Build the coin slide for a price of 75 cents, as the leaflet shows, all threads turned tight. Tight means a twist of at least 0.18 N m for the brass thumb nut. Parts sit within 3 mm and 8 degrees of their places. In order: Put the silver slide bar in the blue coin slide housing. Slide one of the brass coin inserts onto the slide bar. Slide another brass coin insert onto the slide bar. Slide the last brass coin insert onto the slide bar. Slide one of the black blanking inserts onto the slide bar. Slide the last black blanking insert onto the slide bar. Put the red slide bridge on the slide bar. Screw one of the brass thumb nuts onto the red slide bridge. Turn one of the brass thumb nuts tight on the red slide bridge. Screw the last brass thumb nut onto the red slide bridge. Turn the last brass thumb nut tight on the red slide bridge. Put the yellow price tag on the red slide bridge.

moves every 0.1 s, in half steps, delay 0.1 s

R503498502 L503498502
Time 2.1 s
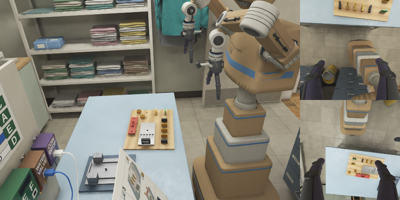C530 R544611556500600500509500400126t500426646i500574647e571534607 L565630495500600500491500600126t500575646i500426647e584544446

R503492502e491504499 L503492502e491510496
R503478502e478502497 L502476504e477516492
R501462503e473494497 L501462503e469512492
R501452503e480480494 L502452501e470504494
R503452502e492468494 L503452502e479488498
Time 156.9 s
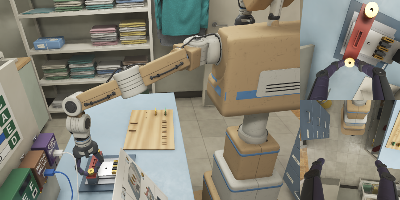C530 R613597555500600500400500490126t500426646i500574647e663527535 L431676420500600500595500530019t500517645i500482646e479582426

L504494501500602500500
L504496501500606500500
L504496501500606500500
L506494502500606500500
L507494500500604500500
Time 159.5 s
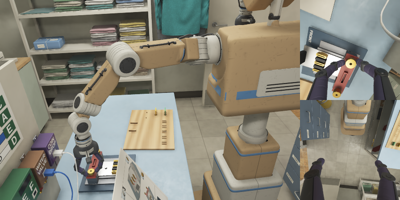C530 R613597555500600500401500490126t500426646i500574647e664526535 L431676420500600500411500453029t500524646i500479646e474566434

L503496499500394500500
L503496499500394500500
L501496498500396500500
L503496499500396500500
L503496499500396500500
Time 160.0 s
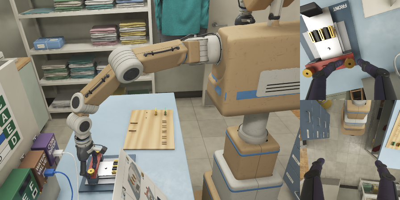C530 R613598555500600500400500490126t500426646i500574647e663527535 L431676420500600500488500401036t500526646i500474646e477570429

L503496499500396500500
L503498499500396500500
L504498498500396500500
L504496498501396498500
L503496499501394498500
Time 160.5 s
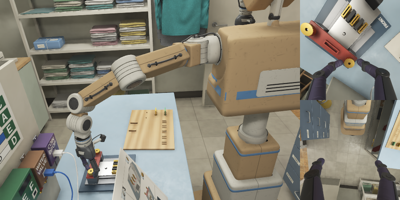C530 R613598556500600500400500490126t500426646i500574647e663527535 L431676420500600500576500435036t500526646i500474646e479576426

L503496499500396500500
L503496499500396500500
L504496498500396500500
L504498498500394500500
L503498499500396500500
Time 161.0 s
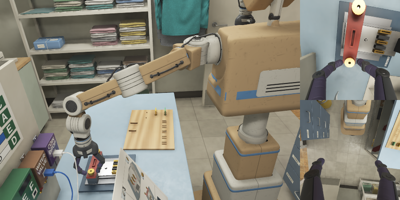C530 R613598555500600500400500490126t500426646i500574647e663527535 L431676420500600500596500529036t500526646i500474646e480582426

L504496501500402500500
L506496499498438499500
hold
L503496499500498500500
hold
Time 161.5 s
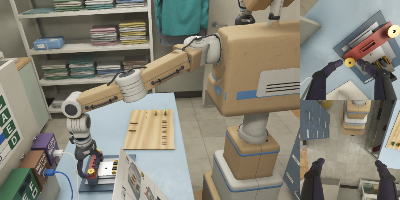C530 R613597555500600500400500490126t500426646i500574647e663527535 L431676420500600500558500582036t500526646i500474646e480586426

Lt500495500i500504500
L503498499
L503498499500502500500t500495500
L503498499500504500500t500495500i500504500
L503496499500506500500t500495500i500504501
L503496499500508500500t500500499
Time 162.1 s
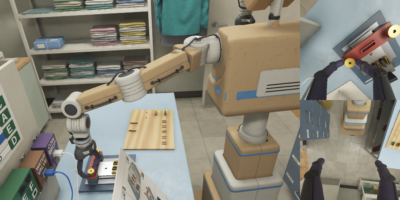C530 R613598556500600500400500490126t500426646i500574647e663527535 L431676420500600500559500581026t500521646i500478646e479586427

L504496498500514500500t500501499i500504500
L504496498502532501500t500493498i500508497
L503496499502550501500t500481493i500522490
L504496501500576500500t500474489i500532483e497478501
L503496499499594502500t500481492i500524489
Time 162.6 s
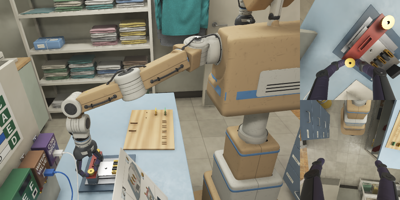C530 R613597555500600500400500490126t500426646i500574647e663527535 L431676420500600501577499564020t500519646i500482646e479585427

L503496499500604500500t500486495i500518493
L503496499502604501500t500483493i500522490
L503496499502604501500t500481492i500526488
L503496499500606500500t500478490i500530485
L503496499500604500500t500476488i500534482
